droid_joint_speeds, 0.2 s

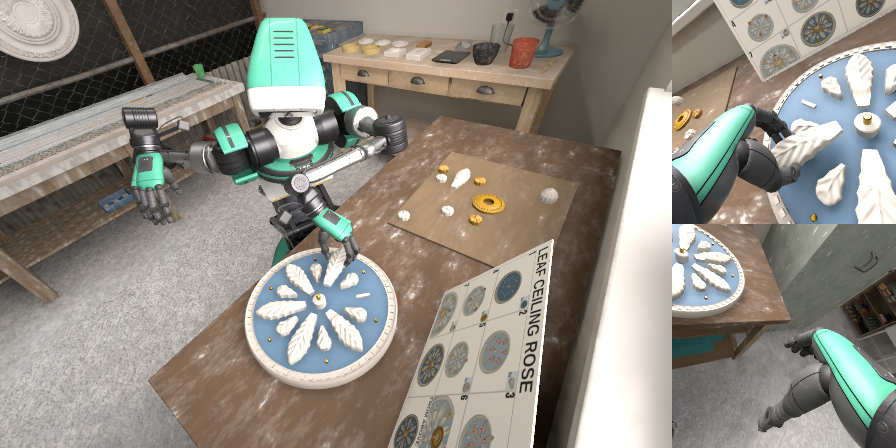R joints 112 129 -42 137 108 -95 33, 285 -414 1020, -2 2 -100, 93 -36 -2, 96, tips 15 -12 123, 21 106 124, 4 107 126, -12 107 121, -28 104 102. L joints 120 2 -93 86 67 -103 122, 563 -81 872, 9 -10 -99, -76 -65 0, 38, tips 15 -21 124, 24 -75 125, 6 -73 125, -10 -42 56, -22 -41 51. Torso joints 108. Base. Camera 1060 -273 1486, -68 27 -68, 46 88 -10

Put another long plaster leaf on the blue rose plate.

[0.00, 0.00, 0.00, 0.00, 0.00, 0.00, 0.00, 0.00, 0.000, 0.000, 0.000, 0.000, 0.000, 0.000, 0.000, 0.000, 0.000, 0.000, 0.000, 0.000, 0.000, 0.000, 0.000, -0.07, -0.04, -0.03, 0.04, -0.05, 0.04, 0.07, 0.75, 0.000, 0.000, 0.000, 0.000, 0.000, 0.000, 0.000, 0.000, 0.000, 0.000, 0.000, 0.000, 0.000, 0.000, 0.000, 0.000, 0.000, 0.000, 0.00]
